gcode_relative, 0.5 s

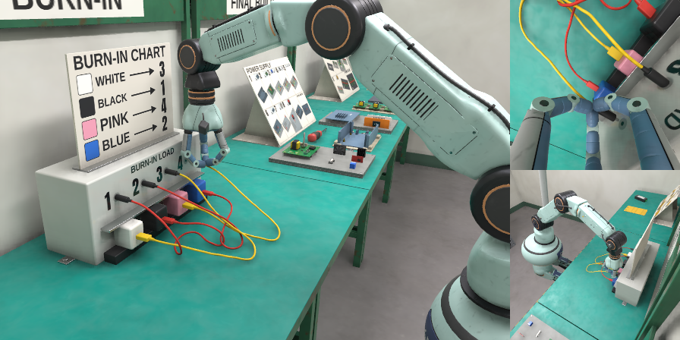R 484 -357 893, -2 1 -100, 94 -35 -3, 2, tips 0 -12 131, 8 1 134, -7 0 134. Base. Camera 351 603 1254, 1 -93 -36, -100 -2 3

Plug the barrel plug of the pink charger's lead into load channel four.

G91 G1 X5.3 Y-2.2 Z2.9 A0.0 B1.0 C0.0 S0.0
